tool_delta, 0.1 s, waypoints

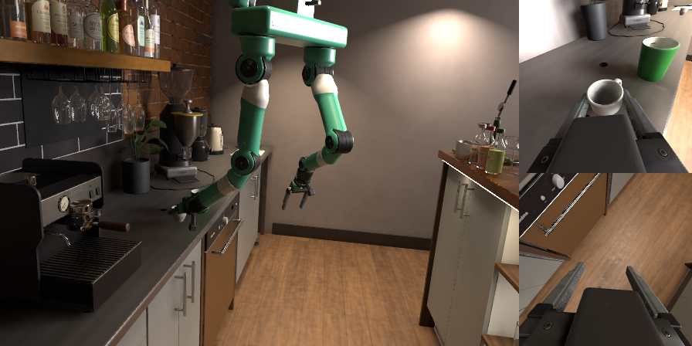R 180 559 1794, -17 90 40, 92 0 39, 80. L -302 547 1610, -46 43 78, 86 0 50, 60. Base. Camera 1471, 1 22 97, 100 -5 0

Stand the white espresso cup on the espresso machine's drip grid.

R500500500500500500500 L486482425535506485490 B500499500
